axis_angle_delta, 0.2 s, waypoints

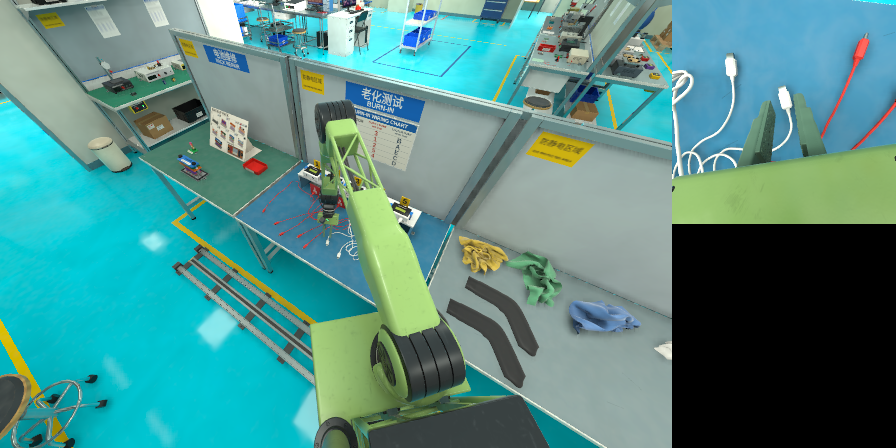R 729 108 50, -48 16 -87, 31 95 0, 26. Base. Head -10 52. Camera 14 182 1088, 61 -11 -79, -17 -99 0

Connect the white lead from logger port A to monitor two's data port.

position: -0.3 0.1 -0.6
base: 0.0 0.0 0.0
